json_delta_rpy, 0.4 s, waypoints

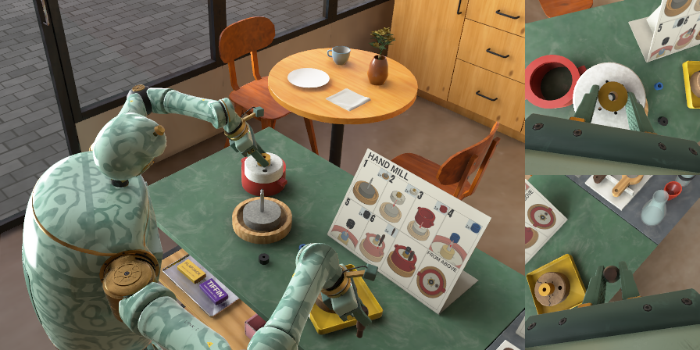R 580 -338 990, 54 -12 -83, -20 -98 1, 21. L 541 315 982, 57 -8 -82, -14 -99 0, 42. Base. Camera 115 -1107 2034, 23 77 -60, 96 -29 0

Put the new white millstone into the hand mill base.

{"right": {"position": {"x": -0.9, "y": -0.6, "z": 0.5}, "rotation": {"roll": 0.0, "pitch": -0.1, "yaw": 0.0}, "grip": 0.00}, "left": {"position": {"x": -22.2, "y": -47.4, "z": -7.9}, "rotation": {"roll": 0.3, "pitch": -0.8, "yaw": -0.1}, "grip": 0.29}, "base": {"forward": 0.0, "left": -0.1, "turn_left": 0.0}}
